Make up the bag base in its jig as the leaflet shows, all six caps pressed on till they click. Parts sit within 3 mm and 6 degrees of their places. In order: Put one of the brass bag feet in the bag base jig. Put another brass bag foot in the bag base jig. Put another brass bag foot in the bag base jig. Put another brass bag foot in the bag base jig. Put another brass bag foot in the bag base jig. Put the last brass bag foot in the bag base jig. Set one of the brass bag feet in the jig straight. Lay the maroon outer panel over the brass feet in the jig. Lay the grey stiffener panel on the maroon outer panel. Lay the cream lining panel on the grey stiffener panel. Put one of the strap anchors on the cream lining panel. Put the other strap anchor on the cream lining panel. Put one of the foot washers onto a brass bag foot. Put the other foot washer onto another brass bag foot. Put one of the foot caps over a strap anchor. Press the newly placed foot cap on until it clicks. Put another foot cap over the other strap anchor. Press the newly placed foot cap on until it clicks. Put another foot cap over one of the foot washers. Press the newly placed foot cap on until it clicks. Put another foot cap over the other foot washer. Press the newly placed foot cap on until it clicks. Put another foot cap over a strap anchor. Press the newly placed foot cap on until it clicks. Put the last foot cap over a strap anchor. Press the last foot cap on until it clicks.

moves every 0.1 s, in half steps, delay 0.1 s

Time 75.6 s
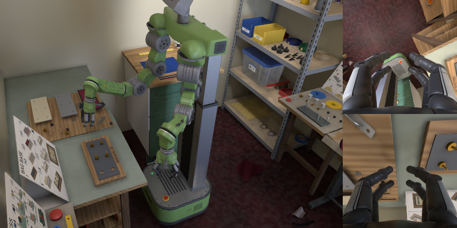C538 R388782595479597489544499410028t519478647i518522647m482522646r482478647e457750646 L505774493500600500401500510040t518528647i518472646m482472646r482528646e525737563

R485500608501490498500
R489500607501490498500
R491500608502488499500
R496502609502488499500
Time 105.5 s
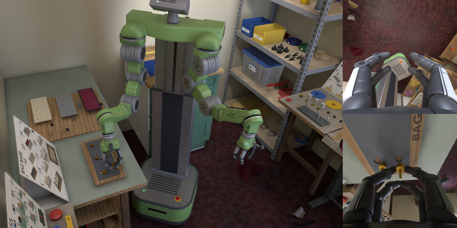C538 R438787515513594469592500538014t518486647i518517646m482508644r482494644e450753605 L602774524500600500428500431040t518528647i518472646m482472646r482528646e562737585

R495500505500492500500
R499498502500496500500
hold
hold
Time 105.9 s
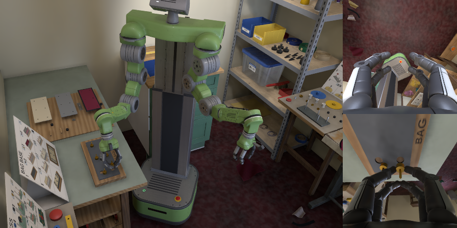C538 R438787516515594469590500543014t518486647i518517646m482508644r482494644e449753605 L602774524500600500428500431040t518528647i518472646m482472646r482528646e562737585

R501508504
R501518504
R499520502
R499516502
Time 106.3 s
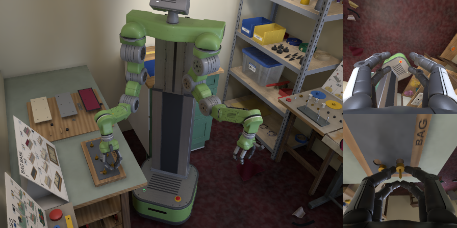C538 R438790516515594470590500544014t518486647i518517646m482508644r482494644e449754606 L602774524500600500428500431040t518528647i518472646m482472646r482528646e562737585

R499514502
R501510502
R501506502
R499504502
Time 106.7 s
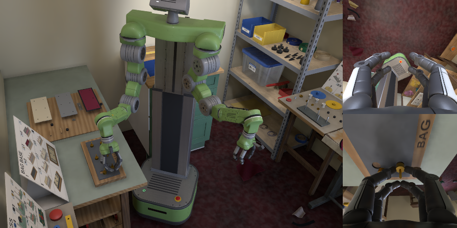C538 R438792516515594470590500543014t518486647i518517646m482508644r482494644e450754606 L602774524500600500428500431040t518528647i518472646m482472646r482528646e562737585

R499504502
Rt500504499i500493498m500499500
Rt500501499i500498499r500501500
Rt500499500i500501500m500501500r500499500
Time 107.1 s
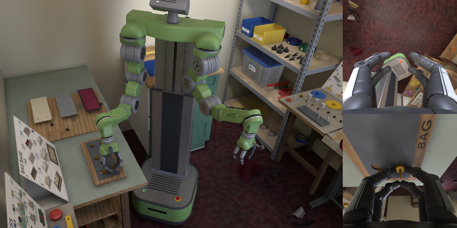C538 R438793516515594469590500543015t518486647i518517647m482508644r482494644e450755607 L602774524500600500428500431040t518528647i518472646m482472646r482528646e562737585

Rt500499500i500501500m500501500r500498500
Rt500498500i500502500m500502500r500498500
Rt500497500i500503500m500503500r500497500
Rt500494500i500506500m500508501r500492501
